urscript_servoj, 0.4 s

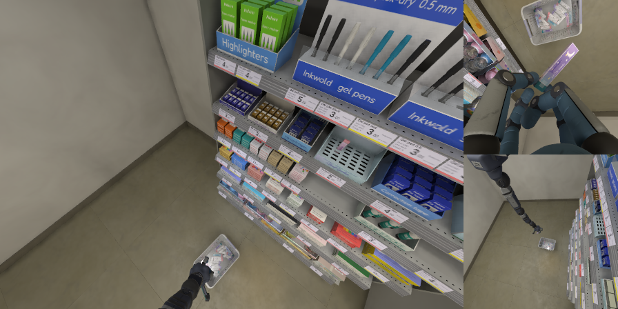R joints -46 -7 25 0 -4 -90, 76 79 674, 18 18 -97, -72 69 0, 15, tips 0 -15 146, -20 0 94, 0 16 147, -27 0 146. Torso joints 593. Base. Camera 230 62 1748, 23 47 -85, 90 -44 0
servoj([-0.8056, -0.1162, 0.4357, 0.0010, -0.0614, -1.5745])
rq_move(229)
set_thumb([0.000, -0.015, 0.146])
set_index([-0.020, 0.000, 0.094])
set_middle([0.000, 0.016, 0.147])
set_ring([-0.027, 0.000, 0.146])
set_torso([0.593])
set_base([0.000, 0.000, 0.0000])

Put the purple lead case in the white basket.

servoj([-0.8122, -0.1550, 0.5247, 0.0026, -0.1111, -1.5678])
rq_move(255)
set_thumb([0.000, -0.011, 0.144])
set_middle([0.000, 0.011, 0.145])
set_ring([-0.027, 0.000, 0.147])
set_torso([0.567])
set_base([0.000, 0.000, 0.0001])
